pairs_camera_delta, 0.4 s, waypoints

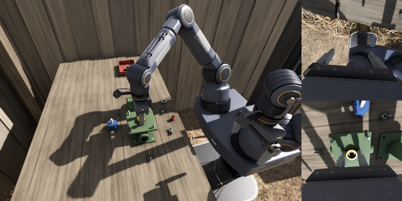R -43 77 763, -1 75 66, -20 -65 73, 35. L 306 138 552, 0 75 66, -29 -64 72, 110. Base. Camera 641, 0 -75 -66

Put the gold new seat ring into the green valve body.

R: position x=+0 y=+0 z=+0 rotation rx=-0.2 ry=-0.4 rz=-0.4 grip=+13 | L: position x=+0 y=+0 z=+0 rotation rx=+0.0 ry=+0.0 rz=+0.0 | base forward=+0 left=+0 turn_left=+0.0
